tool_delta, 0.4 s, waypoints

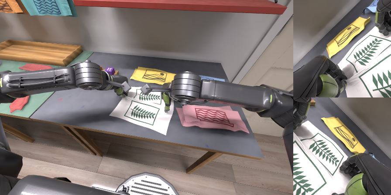R 83 397 322, 0 100 1, -1 -1 100, 56, tips 15 11 125, 21 82 125, 4 82 125, -13 83 121, -28 85 109. L -104 390 361, 2 100 5, -35 5 -93, 0, tips 15 -47 122, 20 -58 126, 4 -54 124, -13 -50 122, -28 -51 109. Base. Head 10 48. Camera 422, 0 74 67, 100 0 0

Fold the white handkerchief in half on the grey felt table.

R499500507500500500499t500500500i500500500m500500500r500500500l500500500 L500500500t504479489i500520492m501505497r500500500l500500500 B500500500 E500500
